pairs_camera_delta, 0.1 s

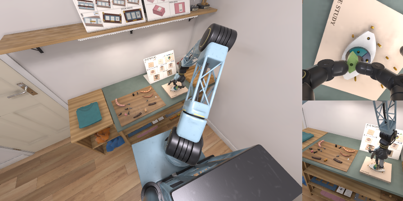R 299 -160 1146, -1 59 81, -75 -54 39, 11, tips 0 -19 158, 30 95 176, 0 15 161, -30 104 173. Camera 904, 0 -59 -81

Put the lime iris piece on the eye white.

position x=+10 y=+3 z=+8 rotation rx=+0.3 ry=-0.2 rz=-0.5 grip=-11 thumb thumb_x=+0 thumb_y=+8 thumb_z=-4 index index_x=+0 index_y=+0 index_z=+0 middle middle_x=+0 middle_y=-13 middle_z=-7 ring ring_x=+0 ring_y=+4 ring_z=-3
